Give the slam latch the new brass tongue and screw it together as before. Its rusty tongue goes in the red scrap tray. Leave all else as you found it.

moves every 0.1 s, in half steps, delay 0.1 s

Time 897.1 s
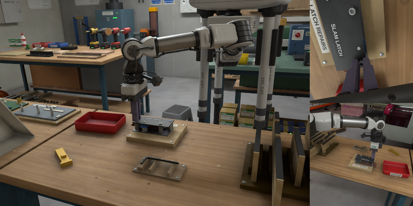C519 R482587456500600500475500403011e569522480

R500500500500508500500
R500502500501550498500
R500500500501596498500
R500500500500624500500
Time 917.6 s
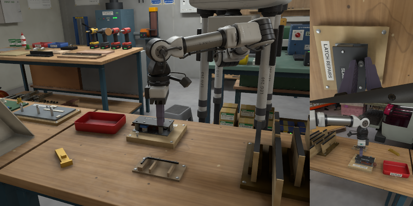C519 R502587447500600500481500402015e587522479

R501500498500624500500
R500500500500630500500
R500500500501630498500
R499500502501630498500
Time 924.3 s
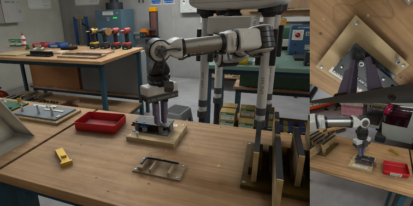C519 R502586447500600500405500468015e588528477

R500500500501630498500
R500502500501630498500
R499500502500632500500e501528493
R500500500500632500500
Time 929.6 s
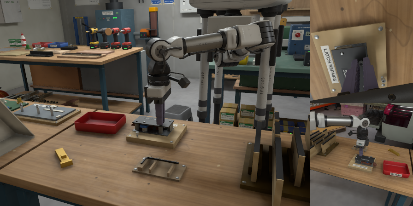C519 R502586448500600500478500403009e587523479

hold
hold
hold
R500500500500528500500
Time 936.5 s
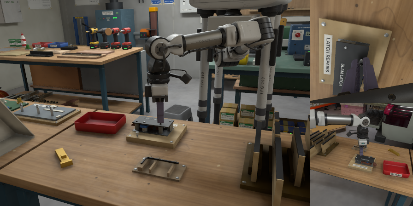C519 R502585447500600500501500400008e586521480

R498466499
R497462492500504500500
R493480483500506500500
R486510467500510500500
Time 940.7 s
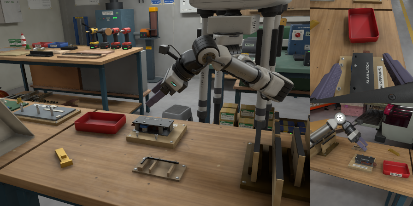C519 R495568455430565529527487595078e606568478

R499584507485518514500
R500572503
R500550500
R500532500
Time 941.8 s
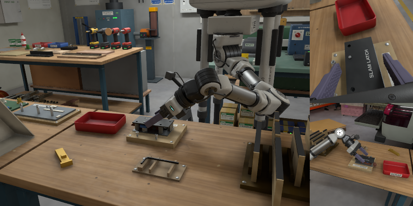C519 R495587456427562531538499592078e607586483

R500498500500500500460
R500500500500500500460
R500500500500500500460
R500500500500500500490
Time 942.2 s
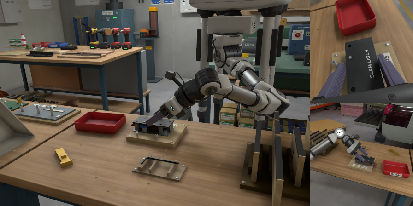C519 R495586456427561530538500592059e607586483

R500500500500500500490
R500496500500500500490
R500492500
R500486500
R500486500
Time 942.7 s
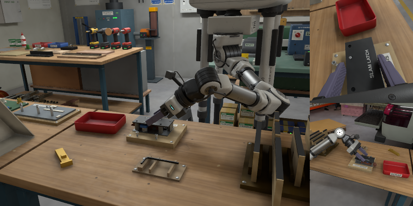C519 R495585456427562530538500592059e607585483

R500490500
hold
hold
hold
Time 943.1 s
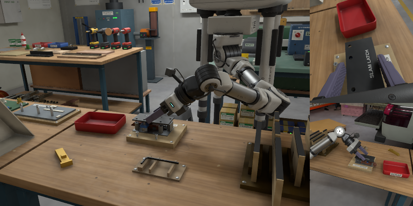C519 R495584456427562530538500592059e607585482

R500496500
R497492500
R489486498
R476484495
R448488489
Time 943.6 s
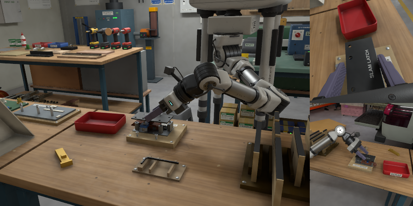C519 R493582456427562530538500592059e607584482

R424496484
R395500478
R378502473
R366502471
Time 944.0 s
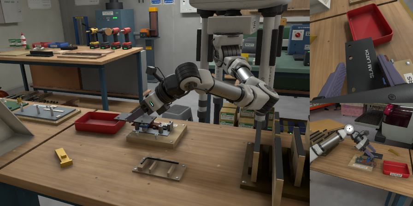C519 R474581451428561531539499592059e589577477

R366510471497498500500
R382532474
R402556479
R434570485
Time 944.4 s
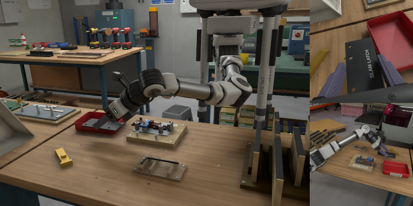C519 R452585446428562530539500592059e570572476

R458568490
R482550493
R494530498
R501512498
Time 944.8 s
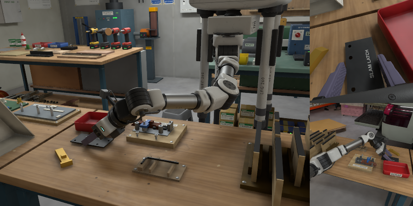C519 R444597444427562530538500592059e560574479

R502506501500500500516
hold
hold
hold
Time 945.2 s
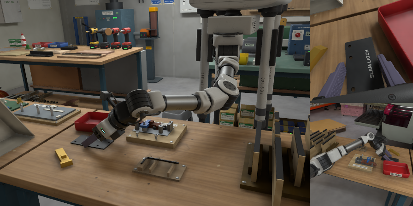C519 R444597444427562530538501592059e560575479

hold
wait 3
R498496499
R501486498500500500491
R509458502
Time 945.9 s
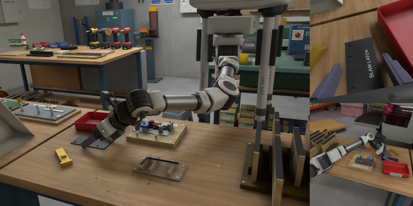C519 R444597444427562530538500592075e560574479

R522434506
R543428511
R566442518
R592466525
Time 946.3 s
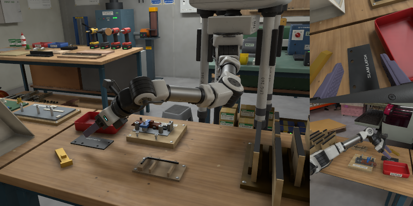C519 R450586446427562529538501593066e569571476

R610484529
R620498533
R620500533
R606500531e592538519
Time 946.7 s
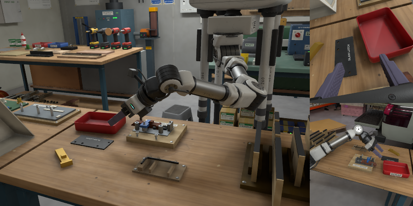C519 R469582451427562529538501593066e586576476

R585500524
R557500517
R536502510
R516502506
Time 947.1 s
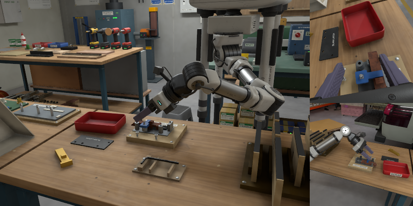C519 R487582457427562529538501593066e603583481

R506502502
hold
hold
R500508500
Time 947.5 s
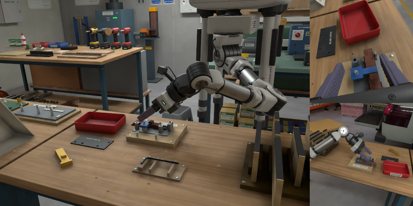C519 R489582457427562530538501592066e603583481

R500518500503502500500
R501528498
R501530498
R500522500
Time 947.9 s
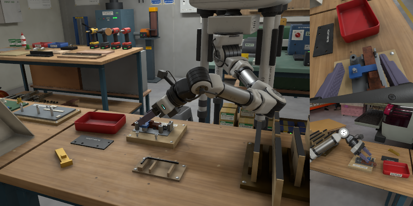C519 R489587457427561531539499592066e603585482

R499512502
hold
hold
R500500500500500500479
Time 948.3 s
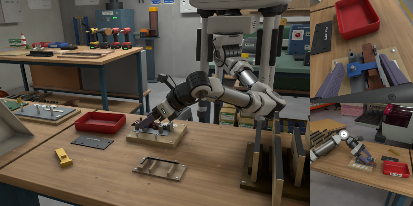C519 R489589457427561531539499592066e603586482

hold
hold
hold
hold
R502500501500500500500
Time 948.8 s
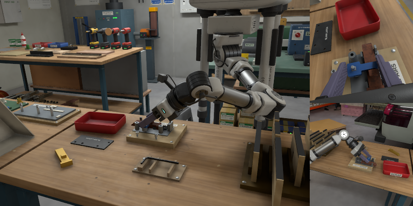C519 R489589457427561531539500592053e603586482

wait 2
R500492500
R500484500
R500470500
R503464500
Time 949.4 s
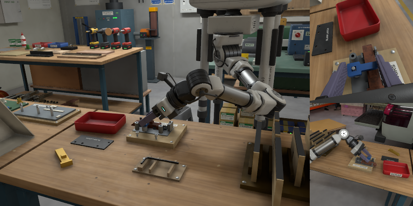C519 R489587457427561531539500592053e603585482

R512466495
R526474488
R552486476
R576494468
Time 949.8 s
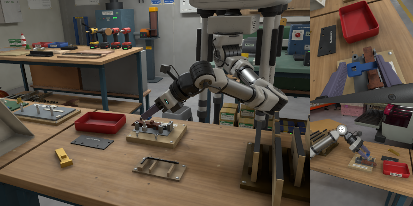C519 R494580455427561531539500592053e606582481

R591500460
R587502461
R566510470
R543522481
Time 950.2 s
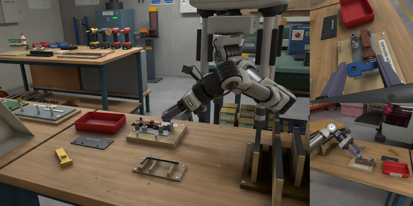C519 R510581448427561531539500592053e615583484

R519542493
R507558498
R500554500
R500538500
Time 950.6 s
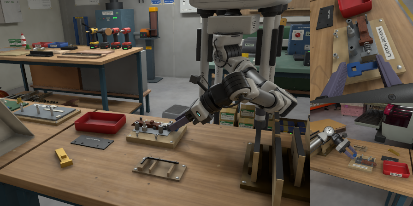C519 R513590447427561531539500592053e616588487

R500520500
R500508500500500500513
R500502500
hold
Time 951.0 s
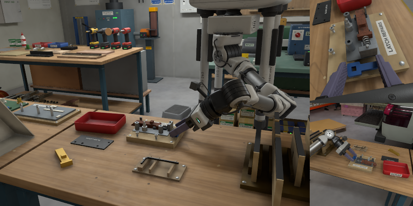C519 R513593447427561531539500592053e616590488

hold
hold
hold
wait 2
R500494500
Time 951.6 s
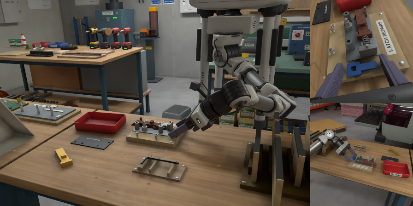C519 R513593447427561531539500592066e616590488

R500486500
R500472500
R497460500500500500460
R489454506500500500460
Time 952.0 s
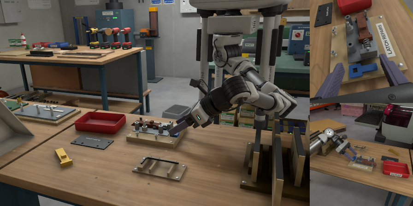C519 R513589447427561531539500592066e616588487

R477458514500500500460
R457474529
R439490540502500501500
R430500547502500501472
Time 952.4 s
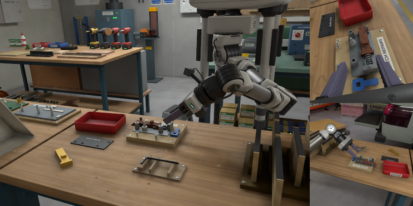C519 R507582451427561531539500592046e614584485

R431500546
R446500538500500503500
R465500525
R485500511
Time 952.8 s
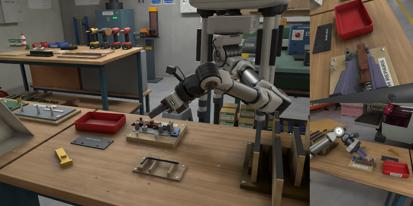C519 R494583459427560531539500592025e608585483

hold
hold
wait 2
R498508499500498500500
R498516499
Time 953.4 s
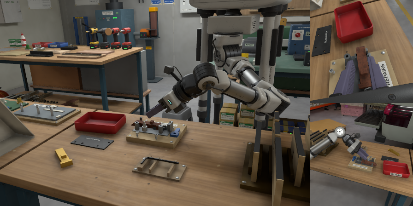C519 R493582460426560531539500592025e608585483

R500526500
R500530500
R500524500
R500512500
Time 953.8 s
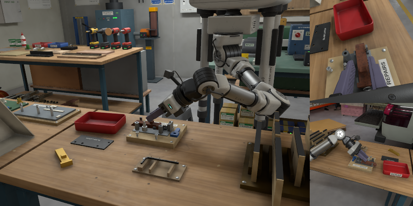C519 R493588460426560531538500593025e608588484

R500504500
hold
R500500500500500500475
hold
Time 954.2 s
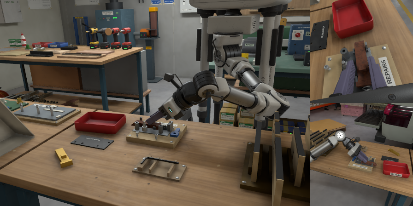C519 R493588460426560531538500593025e608588484

hold
hold
hold
hold
hold
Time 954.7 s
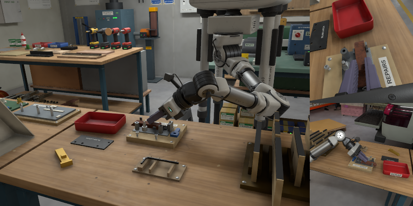C519 R493588460426560530538500593013e608588484

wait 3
R500488500
R500474500
R500452500
R500442500
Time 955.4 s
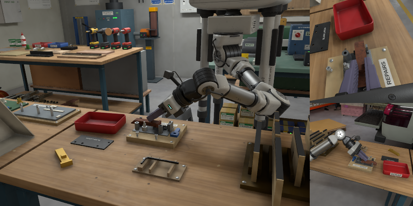C519 R493585460426560531538500593013e608587484

R492450503
R479468506
R458486514500498500500
R440494520499496502500
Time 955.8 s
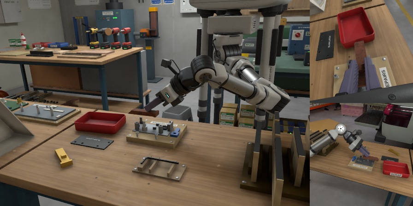C519 R489577461426560530538500593013e605581480

R416498530499494502500e447496488
R398500536502494501500
R389500539502494501500
R391500537500494500500
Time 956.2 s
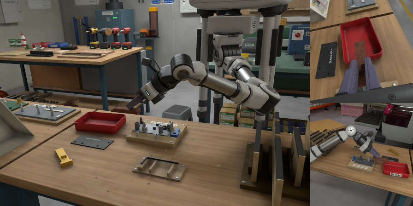C519 R470577467425560528534499594013e592579478

R406506532499494502500
R422514525499494502500
R449524516
R467526511
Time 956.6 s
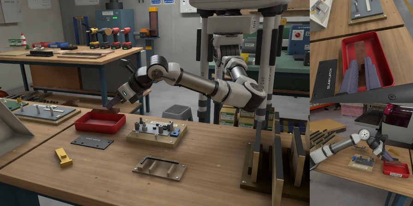C519 R455579472424560525531500595013e583577477

R486520504
R496508502
hold
hold
hold
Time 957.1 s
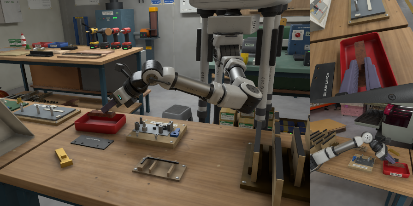C519 R452582473424560525531500595013e580578477

R499514502502496501500
R497528503502494501500
R497542503
R499544502500498500500
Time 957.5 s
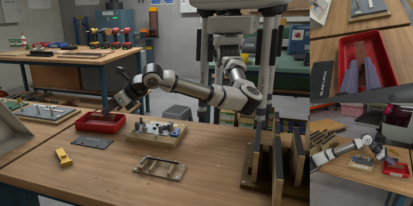C519 R452586473423560523528500596013e581580477

R500536500
R502524501
R502510501
R500506500500500500512
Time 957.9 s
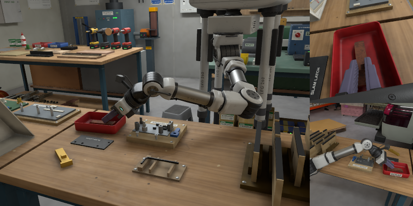C519 R452593474423560523528500596013e581584479

hold
hold
hold
hold
hold
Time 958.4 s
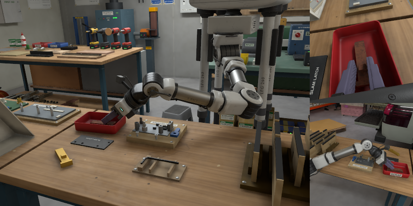C519 R452593473423560523528499596025e581584479

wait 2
R500486500
R501472498500500500503
R497464492500496500500
R490470478500490500500
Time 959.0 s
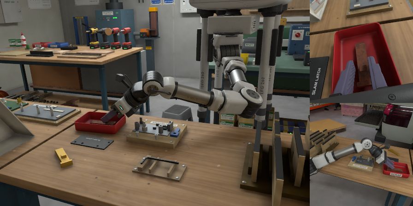C519 R452590473423560522528499596025e581583478

R481482455500482500500
R474494432500472500500
R464500408499462502500
R457500388499452502500
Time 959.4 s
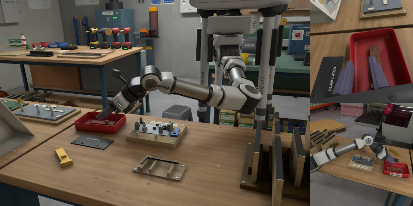C519 R448586463421560511513499599028e578577477

R453500374500448503500e453476499
R454500370500444503500e445476502
R454502370497446503500
R456498377497448503500
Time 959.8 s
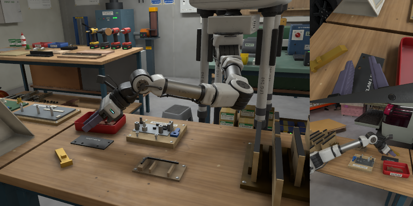C519 R439586438421559483478499598028e567572477

R464500395497454503500
R473500415499462502500
R482500442497474500500
R487498463497484500500
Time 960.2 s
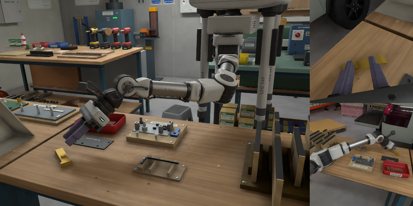C519 R432586418428558461452499587028e555567479

R494500482
R498500493500496500500
hold
hold
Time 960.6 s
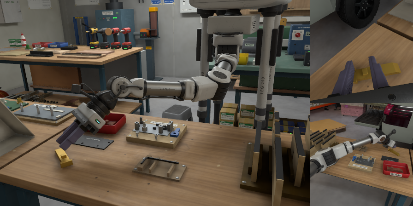C519 R431586415430557457447500585028e552566480

hold
R497512500
R496524499
R496536499
